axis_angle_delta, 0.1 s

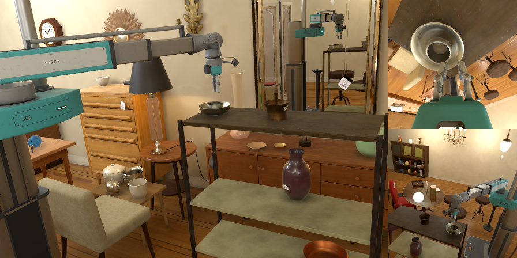R 438 643 112, 6 -4 -100, 76 -64 7, 21. Camera 1148 -630 385, -53 80 -29, 85 53 -9

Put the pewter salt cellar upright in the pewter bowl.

position: -0.2 -0.3 -0.1; rotation: -0.74 -0.67 -0.01 0.1
